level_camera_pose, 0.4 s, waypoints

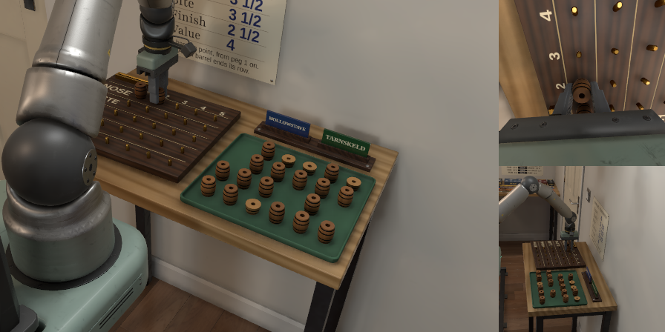R -166 623 1115, 0 100 0, -40 0 -92, 28. Base. Camera 1526, 6 59 81, 100 -9 0
R459656529500600500460500408028 B500500500

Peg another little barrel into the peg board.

R459656529500600500459500409040
